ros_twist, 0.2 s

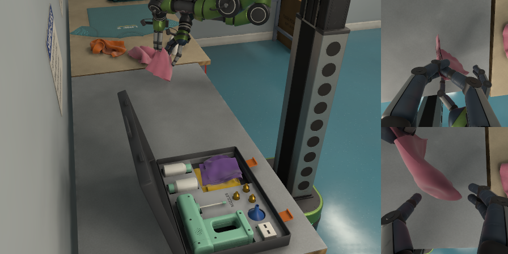R 481 -304 121, 49 0 -87, 13 -99 7, 91, tips 0 -55 145, 12 53 147, -12 54 147. L 543 -269 195, 9 1 -100, -25 -97 -4, 0, tips 0 -1 142, 12 2 146, -12 -12 145. Base. Camera 757 1422 884, -18 -81 -56, -98 21 0

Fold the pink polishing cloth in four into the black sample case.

right_twist: {linear: {x: 0.012, y: -0.001, z: -0.010}, angular: {x: 0.00, y: -0.15, z: 0.00}}
right_gripper: {position: 0.092}
right_thumb: {thumb_x: 0.000, thumb_y: 0.000, thumb_z: 0.000}
right_index: {index_x: 0.000, index_y: 0.000, index_z: 0.000}
right_middle: {middle_x: 0.000, middle_y: 0.000, middle_z: 0.000}
left_twist: {linear: {x: 0.000, y: 0.000, z: 0.000}, angular: {x: 0.00, y: 0.00, z: 0.00}}
left_gripper: {position: 0.000}
left_thumb: {thumb_x: 0.000, thumb_y: 0.000, thumb_z: 0.000}
left_index: {index_x: 0.000, index_y: 0.000, index_z: 0.000}
left_middle: {middle_x: 0.000, middle_y: 0.000, middle_z: 0.000}
cmd_vel: {linear: {x: 0.000, y: 0.000}, angular: {z: 0.00}}
